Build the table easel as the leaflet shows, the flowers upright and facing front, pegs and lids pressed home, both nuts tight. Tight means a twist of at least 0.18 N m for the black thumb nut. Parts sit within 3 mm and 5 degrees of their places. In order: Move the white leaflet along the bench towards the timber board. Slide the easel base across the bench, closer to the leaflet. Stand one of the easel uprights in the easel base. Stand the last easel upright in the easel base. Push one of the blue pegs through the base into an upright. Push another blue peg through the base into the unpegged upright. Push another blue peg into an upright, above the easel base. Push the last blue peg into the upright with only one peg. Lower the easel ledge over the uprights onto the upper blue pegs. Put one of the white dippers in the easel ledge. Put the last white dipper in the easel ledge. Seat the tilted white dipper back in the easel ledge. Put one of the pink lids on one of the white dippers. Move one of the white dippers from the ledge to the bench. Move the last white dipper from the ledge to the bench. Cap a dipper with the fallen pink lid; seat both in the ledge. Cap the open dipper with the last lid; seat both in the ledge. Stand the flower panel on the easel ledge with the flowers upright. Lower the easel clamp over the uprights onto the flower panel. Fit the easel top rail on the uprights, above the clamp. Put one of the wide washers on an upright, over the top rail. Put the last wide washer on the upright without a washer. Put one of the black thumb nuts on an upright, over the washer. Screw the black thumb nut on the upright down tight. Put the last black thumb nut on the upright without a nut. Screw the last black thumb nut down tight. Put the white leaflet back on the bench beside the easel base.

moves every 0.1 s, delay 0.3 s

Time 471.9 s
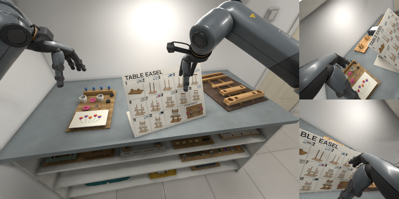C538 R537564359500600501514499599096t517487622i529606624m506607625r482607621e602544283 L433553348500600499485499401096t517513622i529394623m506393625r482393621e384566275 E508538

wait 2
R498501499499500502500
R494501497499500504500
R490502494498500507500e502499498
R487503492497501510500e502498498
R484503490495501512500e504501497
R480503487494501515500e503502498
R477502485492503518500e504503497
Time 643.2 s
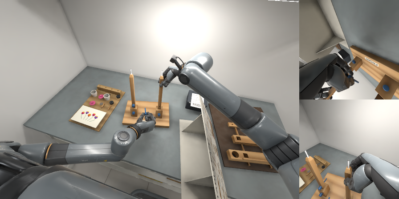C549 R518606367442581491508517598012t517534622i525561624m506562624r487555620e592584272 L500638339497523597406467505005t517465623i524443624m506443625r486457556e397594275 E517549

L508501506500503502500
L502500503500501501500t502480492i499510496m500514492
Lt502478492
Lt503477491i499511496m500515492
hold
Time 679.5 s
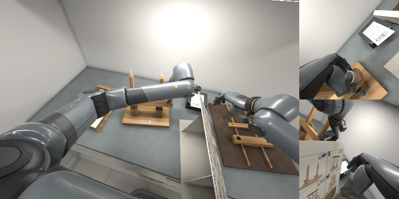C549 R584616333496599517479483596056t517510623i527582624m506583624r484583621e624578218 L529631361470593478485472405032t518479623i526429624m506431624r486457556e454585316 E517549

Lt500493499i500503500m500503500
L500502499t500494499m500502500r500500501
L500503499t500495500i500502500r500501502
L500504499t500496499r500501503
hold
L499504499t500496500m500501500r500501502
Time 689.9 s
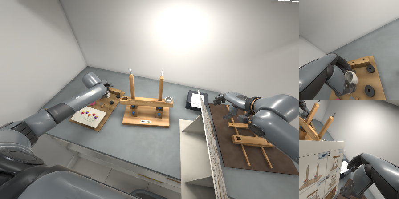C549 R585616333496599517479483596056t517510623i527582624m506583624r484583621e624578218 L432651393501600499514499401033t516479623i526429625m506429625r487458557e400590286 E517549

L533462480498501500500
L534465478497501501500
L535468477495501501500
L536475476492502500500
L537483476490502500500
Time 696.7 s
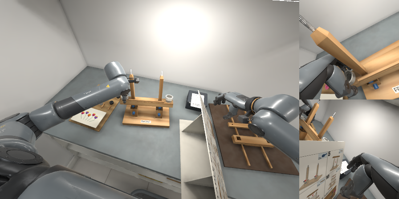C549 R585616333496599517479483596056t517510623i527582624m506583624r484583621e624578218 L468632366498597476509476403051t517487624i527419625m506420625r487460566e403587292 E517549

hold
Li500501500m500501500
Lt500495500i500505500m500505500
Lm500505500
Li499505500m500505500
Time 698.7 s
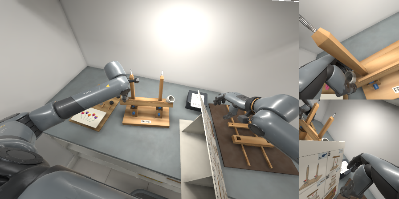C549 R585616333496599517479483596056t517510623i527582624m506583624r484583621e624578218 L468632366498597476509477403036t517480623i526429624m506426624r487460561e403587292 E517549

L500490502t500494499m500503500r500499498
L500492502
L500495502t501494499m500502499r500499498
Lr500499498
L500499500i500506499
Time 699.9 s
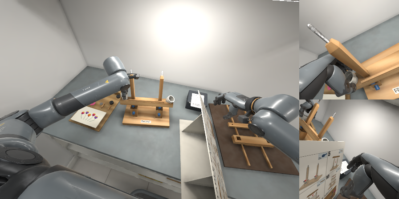C549 R585616333496599517479483596056t517510623i527582624m506583624r484583621e624578218 L468627367498597476509476403033t516479623i526429625m506429624r486457557e403586294 E517549

L500500500t501490498
L500504499
L500507498
L500508498
L500508498
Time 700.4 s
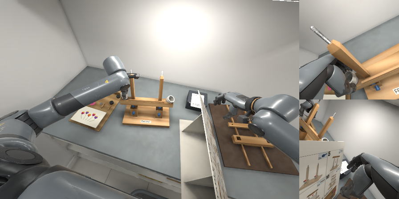C549 R585616333496599517479483596056t517510623i527582624m506583624r484583621e624578218 L468627367498597477509477403033t516479623i526430625m506430624r486457557e403586294 E517549

L500508498t501489498
L500506498
L500504499
L500503499
hold
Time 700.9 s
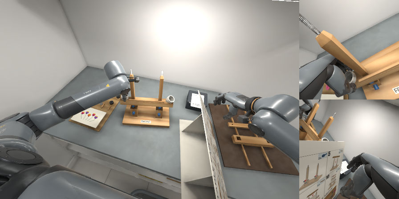C549 R585616333496599517479483596056t517510623i527582624m506583624r484583621e624578218 L468631366498597477509477403033t516479623i526430625m506430624r486457557e403587292 E517549

L500502499500500500500
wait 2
Lt501492499i500506499m500502500
Lt501493499i500505499m500501500
L500503499t501494500i500504500r500501501
L500504499t501495500m500500501r500501502
L500505498t501495500
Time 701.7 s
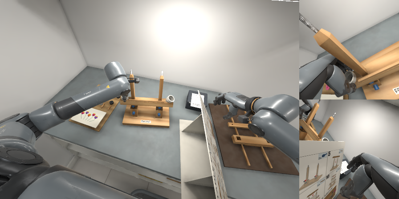C549 R585616333496599517479483596056t517510623i527582624m506583624r484583621e624578218 L468631366498598478510478403033t516479623i526430625m506430623r486457557e403587292 E517549

L500506498t501495499i500503499m500499501r500501502
Lt501496499r500501502
Lr500501502
Lr500500502
Lt500496500r500500502
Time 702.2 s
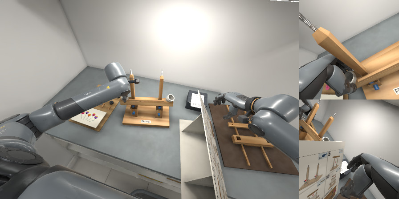C549 R585616333496599517479483596056t517510623i527582624m506583624r484583621e624578218 L468632366498598479510479403034t517480624i526430625m506430623r487458559e403588292 E517549

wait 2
Lt500497500i500502500
Lt500499500i500501500m500500501
Lt500501500i500499500m500499500
Lt500501500i500498500m500498500
Lt500502500i500498500m500497500
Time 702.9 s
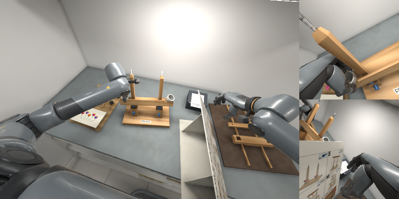C549 R585616333496599517479483596056t517510623i527582624m506583624r484583621e624578218 L468632366498598479510479403034t517481624i526430625m506430623r487459562e403588292 E517549

Lt500503500i500497500m500496501
Lt500506500i501492500m500491502r500500501
Li501490500m500488503r500501502
Lt500503500i501494500m500486503r500501503
L500504499m500486503r500501503
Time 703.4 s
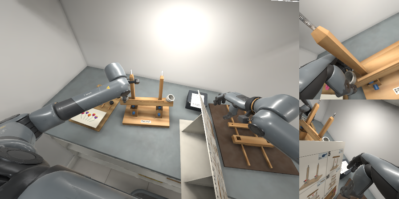C549 R585616333496599517479483596056t517510623i527582624m506583624r484583621e624578218 L468632366498598478510479403039t516484624i526426625m506429622r487459562e403588292 E517549

Lt501500500i500501500
Lm500501500
Lm500505500r500500501
hold
Lm500503500
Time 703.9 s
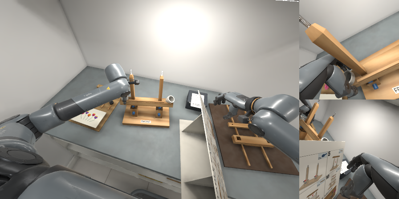C549 R585616333496599517479483596056t517510623i527582624m506583624r484583621e624578217 L468633365498597477510478403055t517488624i527419625m506413625r487460566e403588291 E517549

hold
hold
hold
hold
hold
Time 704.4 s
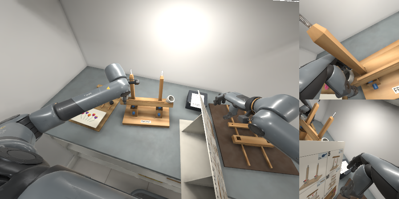C549 R585616333496599517479483596056t517510623i527582624m506583624r484583621e624578218 L468633365498597477510478403052t517488624i527420625m506419625r487460567e403588291 E517549

hold
hold
hold
hold
hold
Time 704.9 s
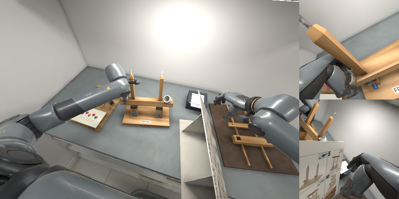C549 R585616333496599517479483596056t517510623i527582624m506583624r484583621e624578218 L468633365498597477510478403052t517488624i527420625m506419625r487460567e403588291 E517549

hold
hold
hold
hold
Lt500497500i500503500m500504500
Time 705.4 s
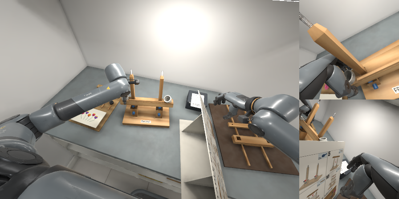C549 R585616333496599517479483596056t517510623i527582624m506583624r484583621e624578218 L468633365498597477510478403052t517488624i527420625m506419625r487460567e403588291 E517549

Lt500496500i500505500m500506500
Lt500496500i500505500
Lt500496500i500505500m500501500
Lt500496500i500505500
Lt500501500i499505500m500500499
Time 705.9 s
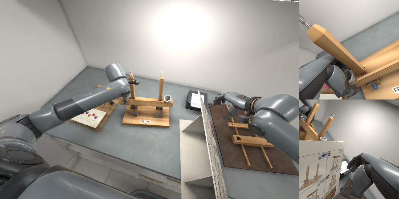C549 R585616333496599517479483596056t517510623i527582624m506583624r484583621e624578218 L468633365498597477510478403046t517485624i526423625m506422625r487460567e403588291 E517549

Lt500498500i500501500m500503499
Lt500494499i500503499m500505499r500500499
Lt500489498i500504499m500506499r500500497
Lt501489498i500505499m500506499
Lt501489498i500506499m500507498r500500497
Lr500500497
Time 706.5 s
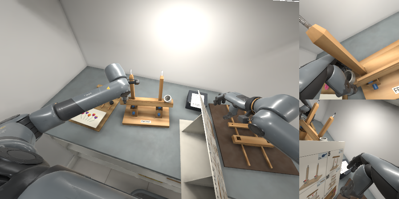C549 R585616333496599517479483596056t517510623i527582624m506583624r484583621e624578218 L468633365498597477510478403042t517483624i526426625m506423625r487460566e403588291 E517549

Lm500507499r500500497
Lr500500497
hold
Lr500499497
hold
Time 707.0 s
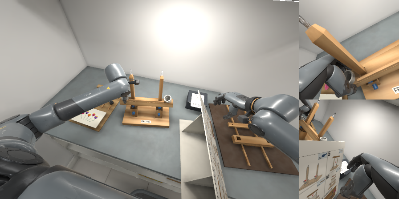C549 R585616333496599517479483596056t517510623i527582624m506583624r484583621e624578218 L468633365498597478509478403040t517482623i526427625m506424625r487460561e403588291 E517549

hold
L499499499r500499499
hold
hold
L500498500r500499499
L500496500
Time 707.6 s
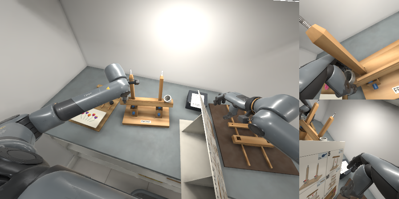C549 R585616333496599517479483596056t517510623i527582624m506583624r484583621e624578218 L468633365498597478509478403040t517482623i526427625m506424625r487458557e403588291 E517549

L500494501
L500491501
L500490502
L500491502
L499493501
L500495500t501491499i500505500m500506499
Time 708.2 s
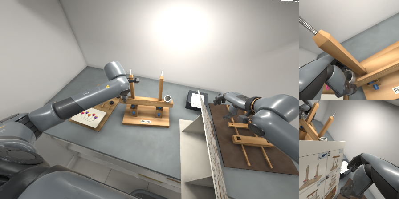C549 R585616333496599517479483596056t517510623i527582624m506583624r484583621e624578218 L468631366498597478509478403040t517482623i526427625m506424625r486457556e403587292 E517549

Lt500492499i500506499
hold
L500500500t500491499m500505499
hold
hold
